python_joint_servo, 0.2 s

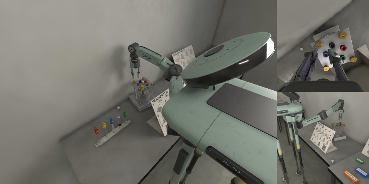R joints 54 113 -81 67 108 -106 52, 786 -177 281, 0 0 -100, -57 -82 0, 32. Torso joints 613. Base. Camera 19 437 862, 61 -50 -61, -66 -75 -4
arm.servo_j([0.940, 1.966, -1.418, 1.163, 1.885, -1.857, 0.901])
arm.gripper.move(0.032)
torso.move(0.613)
base.move(0.000, 0.000, 0.000)

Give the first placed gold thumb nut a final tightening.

arm.servo_j([0.927, 1.948, -1.408, 1.158, 1.863, -1.861, 0.740])
torso.move(0.614)
